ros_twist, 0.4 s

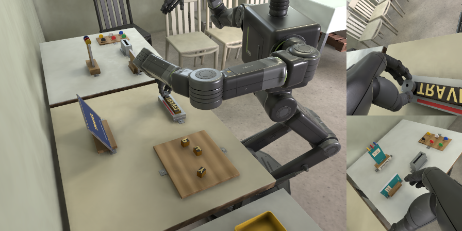R 367 -382 289, 40 64 -66, 68 -69 -25, 96, tips 15 -12 123, 21 106 124, 4 106 125, -13 107 122, -28 104 102. L 445 -35 52, -1 0 -100, 59 80 -1, 18, tips 14 -30 124, 26 -64 126, 5 -62 125, -10 -43 56, -22 -42 51. Base. Camera 542 908 694, -11 -77 -63, -99 14 0

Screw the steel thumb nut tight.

right_twist: {linear: {x: -0.001, y: 0.001, z: 0.001}, angular: {x: 0.00, y: 0.00, z: 0.00}}
right_gripper: {position: 0.096}
right_thumb: {thumb_x: 0.000, thumb_y: 0.000, thumb_z: 0.000}
right_index: {index_x: 0.000, index_y: 0.000, index_z: 0.000}
right_middle: {middle_x: 0.000, middle_y: 0.000, middle_z: 0.000}
right_ring: {ring_x: 0.000, ring_y: 0.000, ring_z: 0.000}
right_little: {little_x: 0.000, little_y: 0.000, little_z: 0.000}
left_twist: {linear: {x: 0.000, y: 0.002, z: 0.003}, angular: {x: 0.00, y: 0.00, z: 0.00}}
left_gripper: {position: 0.019}
left_thumb: {thumb_x: 0.010, thumb_y: 0.059, thumb_z: 0.020}
left_index: {index_x: 0.010, index_y: -0.044, index_z: 0.015}
left_middle: {middle_x: -0.002, middle_y: -0.028, middle_z: 0.011}
left_ring: {ring_x: 0.000, ring_y: 0.000, ring_z: 0.000}
left_little: {little_x: 0.000, little_y: 0.000, little_z: 0.000}
cmd_vel: {linear: {x: 0.000, y: 0.000}, angular: {z: 0.000}}
